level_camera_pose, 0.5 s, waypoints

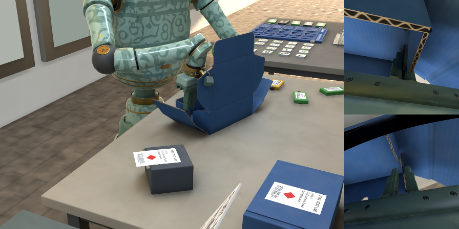R 57 509 1258, -11 99 13, -73 1 -69, 16. L 257 559 1402, 29 90 -32, 74 0 67, 3. Base. Camera 589, 0 40 92, 100 0 0
R514627564489599513427501431016 L564640600529590468574500567003 B500500500

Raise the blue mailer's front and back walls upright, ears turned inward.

R504608551503600503429504429008 L564643601528590468574500567004
